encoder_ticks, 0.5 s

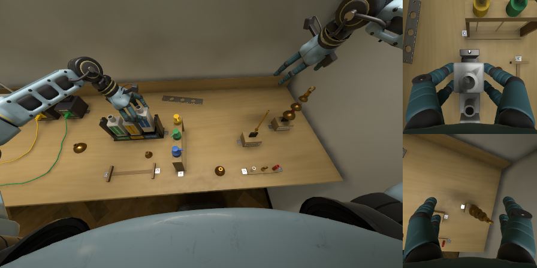R joints -45 113 55 102 -91 77 -74, 541 -378 316, 41 -12 -90, 22 -95 23, 112, tips 19 -66 131, 19 66 131, -19 66 131, -19 -66 131. L joints 79 57 -82 91 -77 77 -150, 514 221 162, 0 -38 -93, -100 2 -1, 44, tips 19 28 130, 19 -32 131, -19 -32 131, -19 28 131. Torso joints 736. Base. Camera 123 -5 601, 53 -4 -85, -7 -100 0
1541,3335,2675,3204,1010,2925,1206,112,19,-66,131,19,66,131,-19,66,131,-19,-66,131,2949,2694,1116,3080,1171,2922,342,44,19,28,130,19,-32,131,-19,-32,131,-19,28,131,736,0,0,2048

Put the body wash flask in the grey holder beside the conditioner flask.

1541,3336,2675,3204,1010,2925,1206,112,19,-66,131,19,66,131,-19,66,131,-19,-66,131,2898,2682,1100,3060,1147,2867,318,29,19,9,124,19,-1,121,-19,-2,121,-19,-1,120,736,0,0,2048
